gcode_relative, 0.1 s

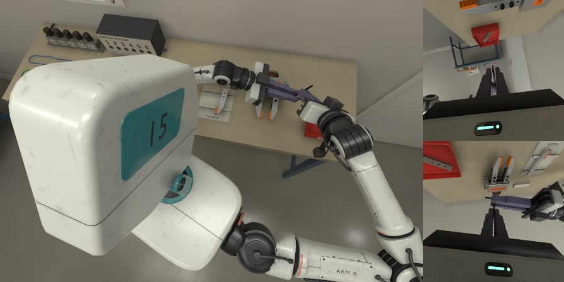R 511 -166 243, 63 48 -61, -35 88 33, 5. L 520 -145 198, 36 -88 -33, 93 36 6, 13. Base. Camera 95 -133 846, 21 21 -95, 54 -84 -7

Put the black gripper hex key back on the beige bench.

T1 G91 G1 X0.0 Y0.0 Z0.0 A0.0 B0.0 C0.0 S0.4
T2 G91 G1 X0.0 Y0.0 Z0.0 A0.0 B0.0 C0.0 S20.4
